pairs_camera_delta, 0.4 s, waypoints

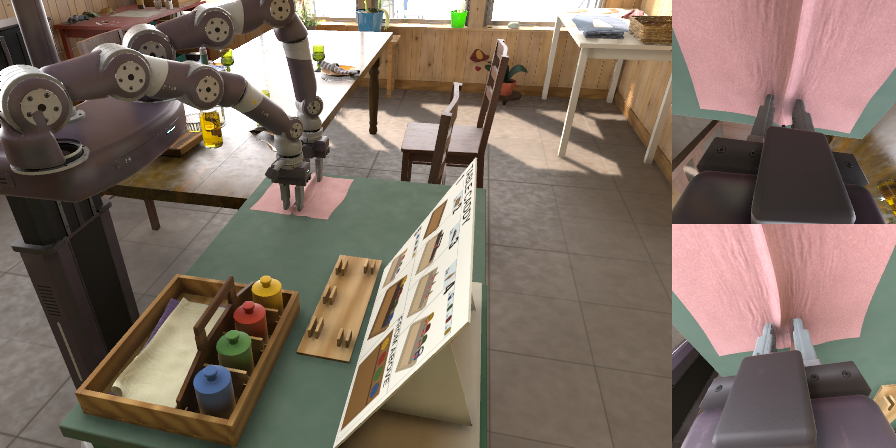R -117 -52 1390, 2 85 52, 96 12 -25, 28. L -68 -145 1540, 3 85 52, -97 -11 24, 28. Base. Camera 1538, -2 -85 -52

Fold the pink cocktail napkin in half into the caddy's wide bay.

R: position x=+1 y=+0 z=+0 rotation rx=-0.1 ry=+0.1 rz=-0.1 grip=-1 | L: position x=+1 y=+0 z=+0 rotation rx=-0.1 ry=+0.0 rz=+0.0 grip=-1
